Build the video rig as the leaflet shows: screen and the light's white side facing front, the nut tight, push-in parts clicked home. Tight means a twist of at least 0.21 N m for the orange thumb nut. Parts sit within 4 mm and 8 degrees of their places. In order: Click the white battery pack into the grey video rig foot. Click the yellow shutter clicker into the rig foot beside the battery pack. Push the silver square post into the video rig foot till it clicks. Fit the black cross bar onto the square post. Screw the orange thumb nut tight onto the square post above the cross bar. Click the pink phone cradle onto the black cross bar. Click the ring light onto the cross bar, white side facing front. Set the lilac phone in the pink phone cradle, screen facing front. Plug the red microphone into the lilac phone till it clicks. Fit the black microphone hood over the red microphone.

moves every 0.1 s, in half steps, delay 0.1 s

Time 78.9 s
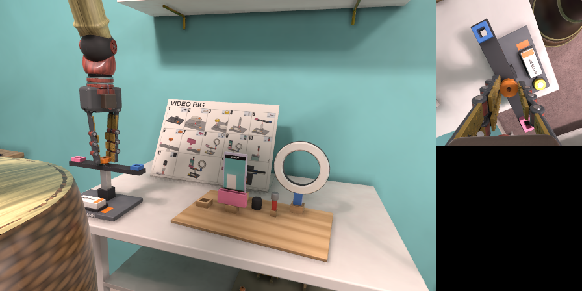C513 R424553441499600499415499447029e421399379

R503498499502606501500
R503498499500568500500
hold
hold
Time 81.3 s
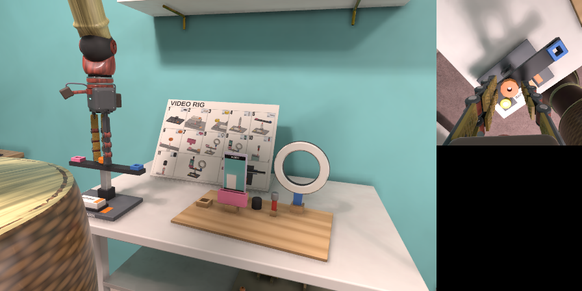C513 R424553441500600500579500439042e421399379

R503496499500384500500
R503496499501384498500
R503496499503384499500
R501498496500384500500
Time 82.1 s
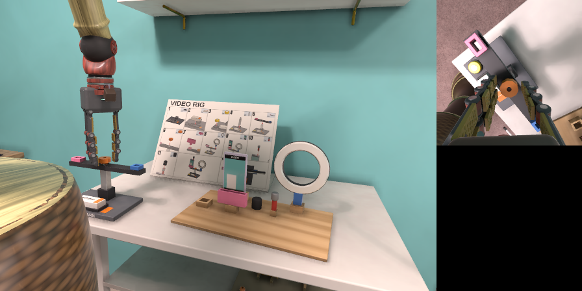C513 R424553441499600499566501575042e421399379

R501498498503384499500
R501496496502384501500
R501496496500384500500
R503496499501382498500
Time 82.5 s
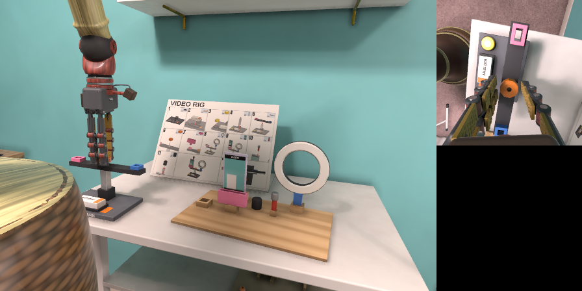C513 R424553441499600500491500600042e421399379

R501498498501382498500
R501498498500384500500
R501496498500386500500
R503496499500412500500
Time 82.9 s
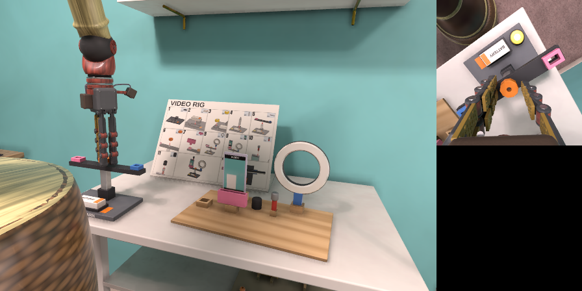C513 R424553441500600500416500555042e421399379

R501496496500454500500
hold
R501496496502500501475
hold
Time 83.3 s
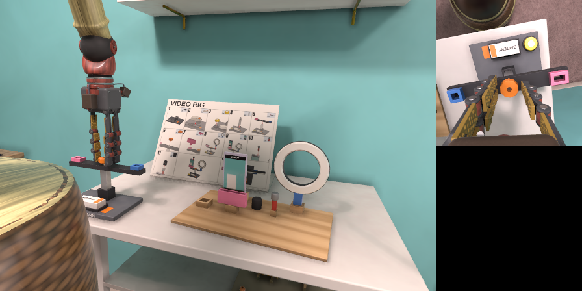C513 R424553441500600500411500545042e421399379

hold
R501498498
hold
hold
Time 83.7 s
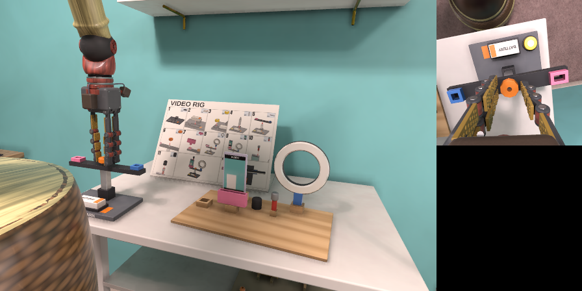C513 R424553441499600500411499545034e421399379

hold
hold
hold
hold
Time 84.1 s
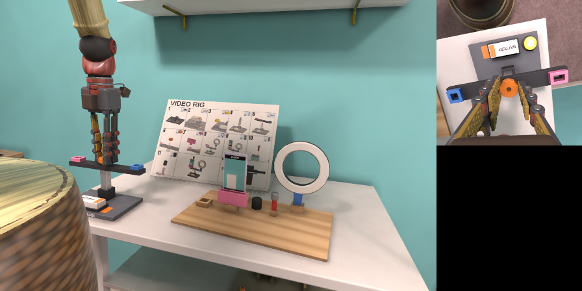C513 R424553441499600500411499545029e421399379

hold
R503496499500528500500
R503496499500572500500
R503496497500604500500
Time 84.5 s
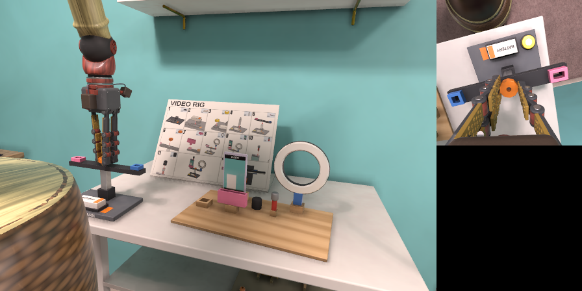C513 R424553441500600500422500563029e421399379

R503496497499616502500
R503496497499616502500
R501496496499616502500
R501496496500616500500
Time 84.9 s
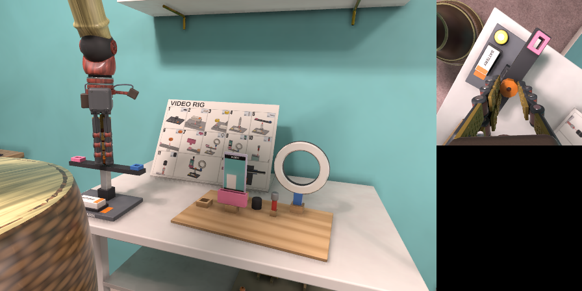C513 R424553441500600500501500600029e421399379

R501496496500618500500
R501496498499618502500
R501496498499616502500
R501496498499616502500
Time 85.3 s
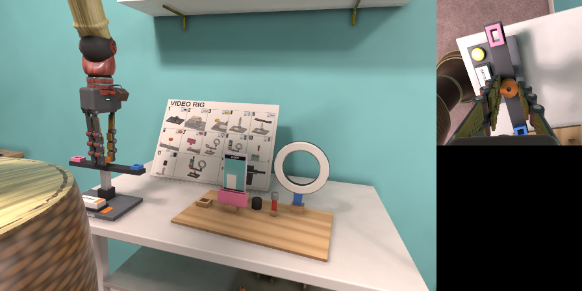C513 R424553441500600500566500575029e421399379

R501496498499616502500
R501496498501616503500
R501496498501616503500
R501496498501618503500
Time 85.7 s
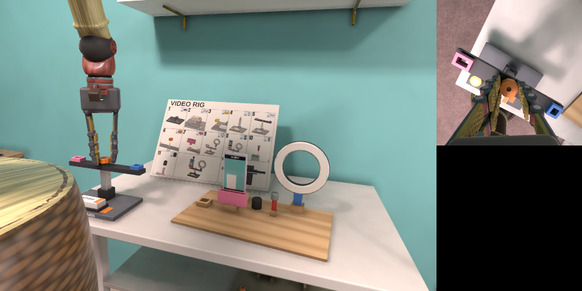C513 R424553441500600500600500494029e421399379

R501496498501618503500
R501496498501616503500
R501496498501616503500
R501496498501616503500
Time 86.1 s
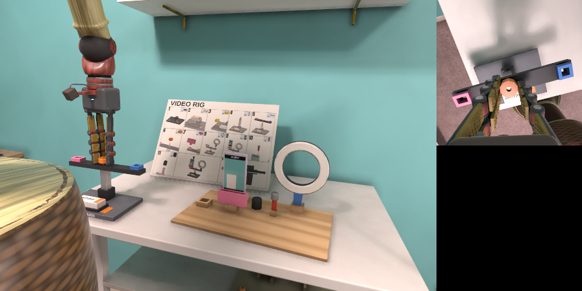C513 R424553441500600499565499424029e421399379

R501496498501618503500
R501496498501618503500
R503496499502616501500
R503496499502616501500
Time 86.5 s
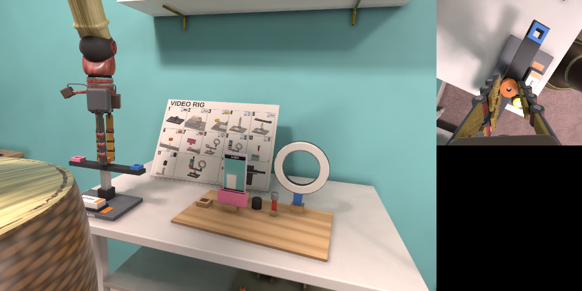C513 R424553441500600499499499400029e421399379

R503496499502616501500
R503496499502616501500
R503496499502616501500
R503496499502616501500
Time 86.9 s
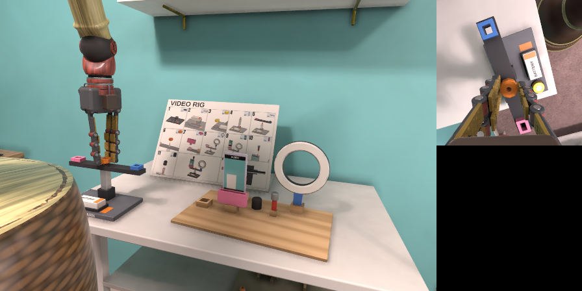C513 R424554441499600499421499439029e421399379

R503498499502616501500
R503496499502590501500
R503496499500546500500
hold
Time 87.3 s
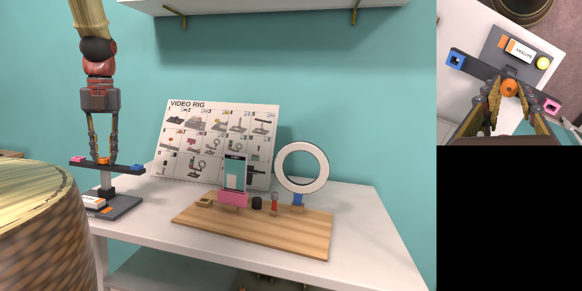C513 R424554441499600500401499485029e421399379

hold
R503496499502498501513
hold
hold
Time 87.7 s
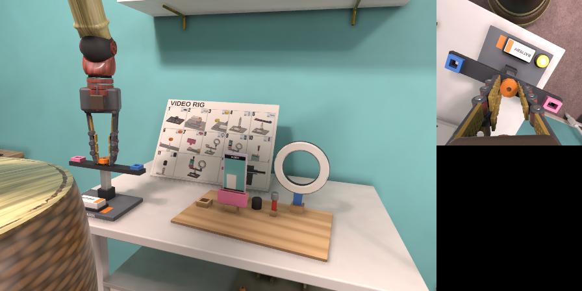C513 R424554441499600500401499485029e421399379

hold
hold
hold
hold
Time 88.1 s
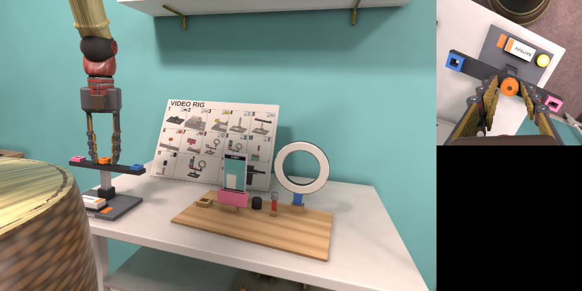C513 R424553441499600500401499485042e422399379

R501498496500472500500
R501498496501428498500
R501498496501396498500
R501496496501386498500
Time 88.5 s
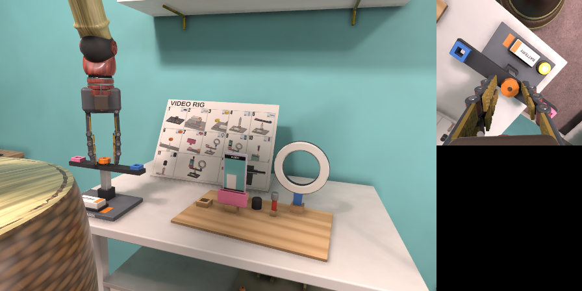C513 R424554441500600500421500439042e421399379

R501496498500384500500
R501496498500384500500
R501498498500384500500
R501498496500384500500
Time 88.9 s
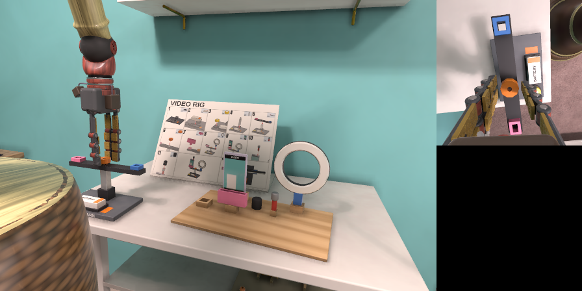C513 R424554441499600500490500401042e421399379

R501496496500384500500
R503496497501384498500
R503496499501384498500
R501498498500384500500
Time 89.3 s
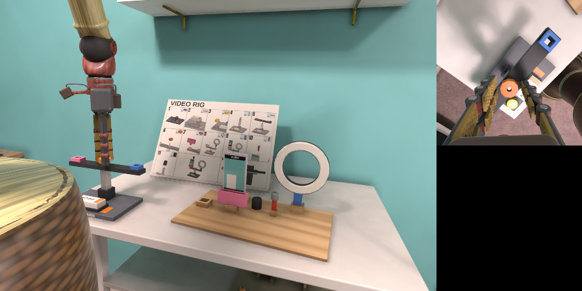C513 R424554441500600500565500424042e421399379

R501496498500384500500
R501496498500384500500
R501496496501382498500
R501498498501384498500
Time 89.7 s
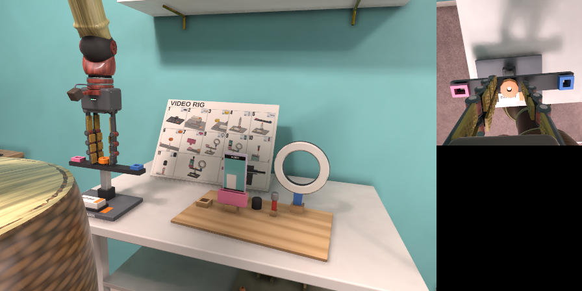C513 R424554441500600500600500495042e421399379

R501498496500384500500
R503496499500384500500
R503496499500384500500
R503496499500384500500
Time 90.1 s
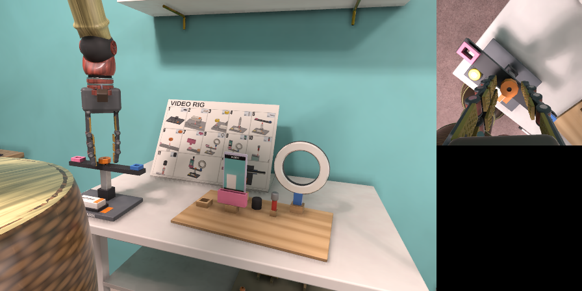C513 R424553441500600500580501560042e421399379

R501498496500384500500
R501496496503384499500
R501496496503384499500
R501496498500384500500
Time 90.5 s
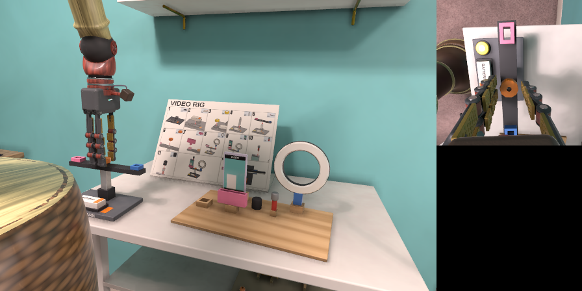C513 R424553441500600500501500600042e421399379

R501498498500384500500
R501498498500384500500
R501496498501384498500
R501496498501384498500
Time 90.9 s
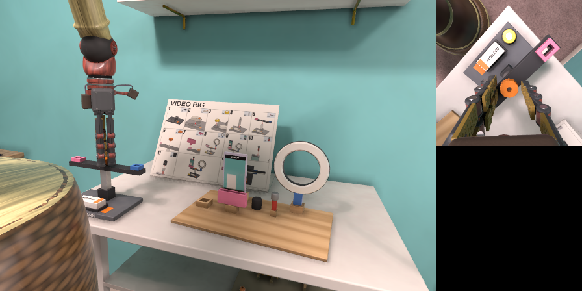C513 R424554441500600500436500577042e421399379

R501496498500412500500
R501498496500454500500
hold
R501496496502500501475
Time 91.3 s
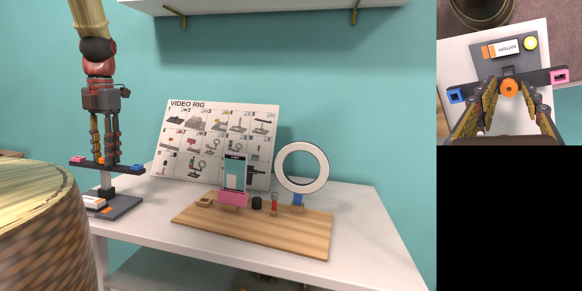C513 R424554441500600500411500545042e421399379

hold
hold
hold
hold
